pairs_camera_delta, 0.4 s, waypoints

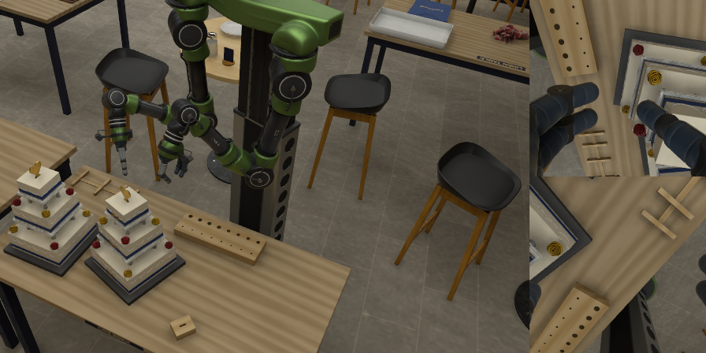R -535 -64 1922, -7 74 66, -29 -65 70, 124, tips 0 -71 145, 12 70 147, -12 70 147. L -304 -2 1696, -5 72 69, -62 52 -59, 30, tips 0 24 145, 12 -23 147, -12 -23 147. Base. Camera 2293, 7 -75 -66

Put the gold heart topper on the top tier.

R: position x=+0 y=+0 z=+0 rotation rx=+0.0 ry=-0.3 rz=-0.7 grip=-1 thumb thumb_x=+0 thumb_y=+0 thumb_z=+0 index index_x=+0 index_y=+0 index_z=+0 middle middle_x=+0 middle_y=+0 middle_z=+0 | L: position x=+28 y=-2 z=+6 rotation rx=-0.1 ry=+0.9 rz=-0.2 grip=-1 thumb thumb_x=+0 thumb_y=-1 thumb_z=+0 index index_x=+0 index_y=+1 index_z=+0 middle middle_x=+0 middle_y=+0 middle_z=+0 | base forward=+0 left=+0 turn_left=+0.0
